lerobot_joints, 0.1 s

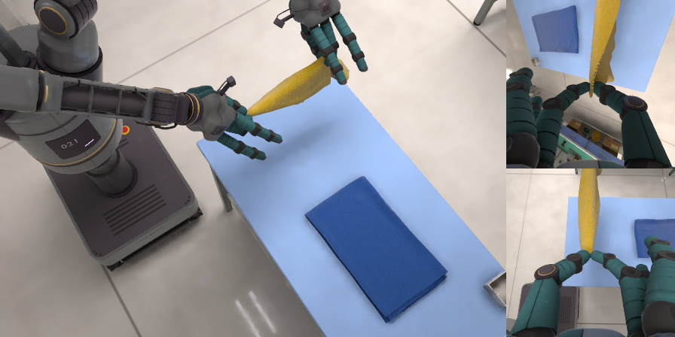R joints -33 54 17 105 4 10 36, 463 478 1107, -1 62 -79, 100 2 1, 1, tips 0 -16 232, 37 129 230, 0 13 234, -37 129 230. L joints 37 16 -32 104 -135 -40 79, 452 780 1143, 49 0 -87, -87 0 -49, 1, tips 0 18 232, 37 -135 228, 0 -11 235, -37 -135 228. Torso joints 213. Camera 1093 176 2396, -34 17 -93, 54 84 -5
{"right_j1.pos": -32.6, "right_j2.pos": 53.5, "right_j3.pos": 16.5, "right_j4.pos": 105.2, "right_j5.pos": 3.7, "right_j6.pos": 10.4, "right_j7.pos": 36.4, "right_grip.pos": 0, "right_thumb_x.pos": 0.0, "right_thumb_y.pos": -16.4, "right_thumb_z.pos": 232.2, "right_index_x.pos": 36.8, "right_index_y.pos": 128.6, "right_index_z.pos": 230.4, "right_middle_x.pos": 0.0, "right_middle_y.pos": 12.5, "right_middle_z.pos": 234.4, "right_ring_x.pos": -36.8, "right_ring_y.pos": 128.6, "right_ring_z.pos": 230.3, "left_j1.pos": 36.9, "left_j2.pos": 15.8, "left_j3.pos": -32.5, "left_j4.pos": 104.0, "left_j5.pos": -134.6, "left_j6.pos": -40.4, "left_j7.pos": 78.9, "left_grip.pos": 0, "left_thumb_x.pos": 0.0, "left_thumb_y.pos": 17.8, "left_thumb_z.pos": 232.4, "left_index_x.pos": 36.8, "left_index_y.pos": -135.4, "left_index_z.pos": 227.7, "left_middle_x.pos": 0.0, "left_middle_y.pos": -11.2, "left_middle_z.pos": 235.5, "left_ring_x.pos": -36.8, "left_ring_y.pos": -135.0, "left_ring_z.pos": 227.6, "t1.pos": 212.8}

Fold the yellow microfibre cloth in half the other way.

{"right_j1.pos": -27.6, "right_j2.pos": 56.0, "right_j3.pos": 20.7, "right_j4.pos": 106.6, "right_j5.pos": 2.8, "right_j6.pos": 5.7, "right_j7.pos": 33.5, "right_grip.pos": 0, "right_thumb_x.pos": 0.0, "right_thumb_y.pos": -11.1, "right_thumb_z.pos": 230.0, "right_index_x.pos": 36.9, "right_index_y.pos": 127.6, "right_index_z.pos": 230.8, "right_middle_x.pos": 0.0, "right_middle_y.pos": 4.9, "right_middle_z.pos": 231.3, "right_ring_x.pos": -36.9, "right_ring_y.pos": 127.7, "right_ring_z.pos": 230.2, "left_j1.pos": 36.3, "left_j2.pos": 14.7, "left_j3.pos": -32.7, "left_j4.pos": 104.2, "left_j5.pos": -135.0, "left_j6.pos": -41.0, "left_j7.pos": 79.8, "left_grip.pos": 0, "left_thumb_x.pos": 0.0, "left_thumb_y.pos": 0.0, "left_thumb_z.pos": 224.7, "left_index_x.pos": 36.9, "left_index_y.pos": -130.4, "left_index_z.pos": 230.1, "left_middle_x.pos": 0.0, "left_middle_y.pos": 16.5, "left_middle_z.pos": 221.8, "left_ring_x.pos": -36.9, "left_ring_y.pos": -129.1, "left_ring_z.pos": 230.5, "t1.pos": 212.8}
